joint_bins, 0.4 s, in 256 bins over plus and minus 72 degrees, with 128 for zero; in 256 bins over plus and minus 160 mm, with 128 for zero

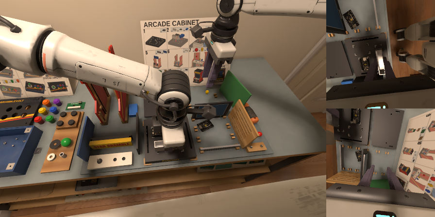R joints 106 37 -116 81 106 -77 -49, 540 -239 153, 0 0 -100, 100 -3 0, 46. L joints 99 0 -111 103 -85 69 8, 327 -54 84, 0 1 -100, -100 4 0, 21. Torso joints 387. Base. Head -8 54. Camera 143 -10 547, 58 -8 -81, -14 -99 0

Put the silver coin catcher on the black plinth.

128 128 128 128 128 128 128 92 127 126 128 125 128 128 128 0 128 128 128 128 128 128
